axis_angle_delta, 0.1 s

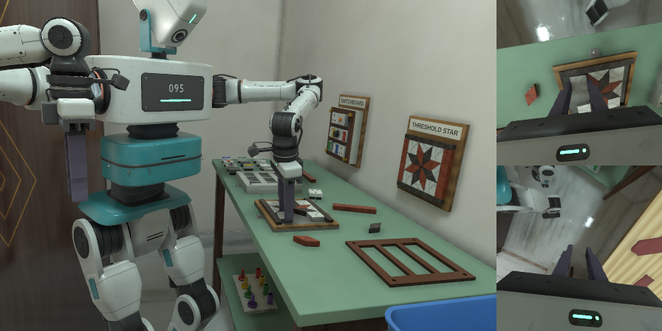R 300 -331 180, 0 0 -100, 97 -25 0, 33. L 410 186 36, -3 21 -98, -81 57 14, 38. Base. Camera 905 -571 392, -63 74 -25, 75 66 6

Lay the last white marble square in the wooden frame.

right position: 0.0 0.0 0.0
left gripper: 5.3
base: 0.0 0.0 0.0
